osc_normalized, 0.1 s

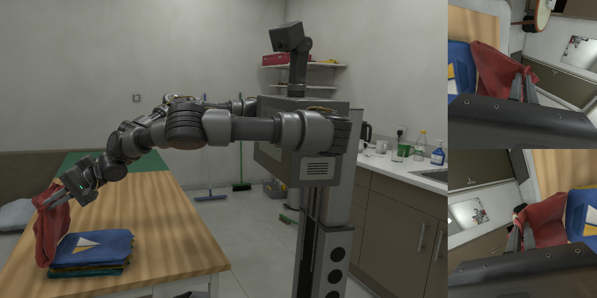R 815 -63 238, 85 1 -53, -53 0 -85, 7. L 826 70 235, 85 1 -52, 52 0 85, 6. Base. Camera 525 972 592, -22 -95 -21, -98 22 4

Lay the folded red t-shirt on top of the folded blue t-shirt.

[-0.056, -0.001, -0.023, 0.000, 0.000, 0.000, 0.88, -0.057, -0.001, -0.021, 0.000, 0.017, 0.000, 0.90, 0.000, 0.000, 0.000]
